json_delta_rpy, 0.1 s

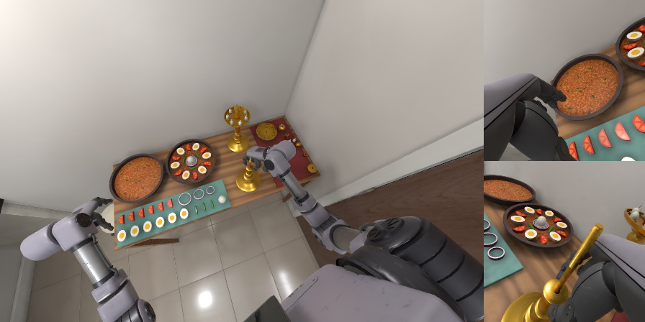R 446 -248 1016, -7 23 -97, 98 22 -1, 20, tips 15 21 124, 22 68 126, 5 45 63, -12 43 56, -28 40 51. L 583 362 1063, -7 -3 -100, -99 11 7, 96, tips 15 12 123, 26 -105 124, 5 -106 125, -16 -106 122, -40 -102 103. Base. Camera 210 -34 1744, 35 -24 -91, -57 -82 0

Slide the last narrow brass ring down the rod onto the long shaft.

{"right": {"position": {"x": 2.1, "y": -5.8, "z": 3.8}, "grip": 0.23, "thumb": {"thumb_x": -0.4, "thumb_y": -2.5, "thumb_z": 0.0}, "index": {"index_x": 0.0, "index_y": 2.5, "index_z": 0.0}}}
